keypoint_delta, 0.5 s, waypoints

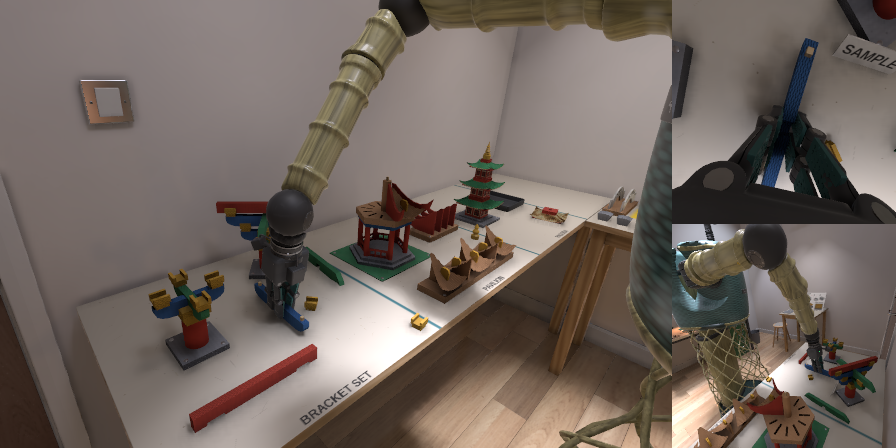R -108 468 671, -13 98 16, 76 -1 65, 15. Camera 502, 1 38 92, 100 -3 0

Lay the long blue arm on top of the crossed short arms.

R500300480501500496488500497
